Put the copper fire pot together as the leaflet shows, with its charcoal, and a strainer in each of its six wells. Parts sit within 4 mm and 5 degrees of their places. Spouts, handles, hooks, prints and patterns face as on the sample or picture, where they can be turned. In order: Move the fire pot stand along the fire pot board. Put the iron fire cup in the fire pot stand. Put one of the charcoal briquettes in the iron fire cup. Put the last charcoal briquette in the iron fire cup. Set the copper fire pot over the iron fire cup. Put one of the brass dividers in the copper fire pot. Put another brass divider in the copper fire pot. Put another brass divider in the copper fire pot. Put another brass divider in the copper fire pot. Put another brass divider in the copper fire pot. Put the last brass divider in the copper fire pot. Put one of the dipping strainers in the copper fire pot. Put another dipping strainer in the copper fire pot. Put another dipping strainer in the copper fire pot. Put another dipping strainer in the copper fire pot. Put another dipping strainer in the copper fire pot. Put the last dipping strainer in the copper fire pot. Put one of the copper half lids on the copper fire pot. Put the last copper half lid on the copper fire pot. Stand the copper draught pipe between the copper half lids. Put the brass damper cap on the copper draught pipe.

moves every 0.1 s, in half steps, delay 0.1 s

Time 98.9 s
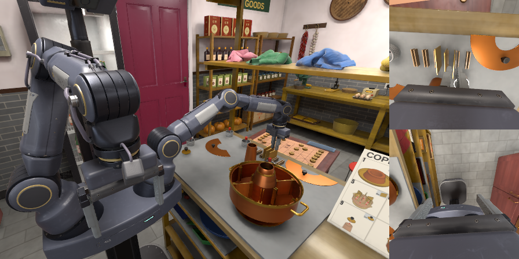C524 R471573316500600500421500439110e417506371 L611627478500600500554500416013e536554459

hold
hold
L496496499
L496498499
L496512501500498500500
L498530501500496500500
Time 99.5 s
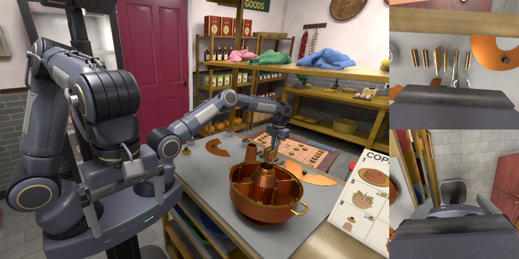C524 R471573316500600500421500439110e417506371 L611628478500600500554500416013e536554459

L498536501
L498530499
L496516499
hold
hold
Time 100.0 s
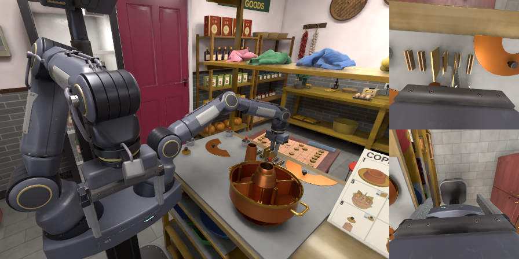C524 R471573316500600500421500439110e417506371 L611635478500600500556500417013e537557459

L498498501498500499487
hold
hold
hold
hold
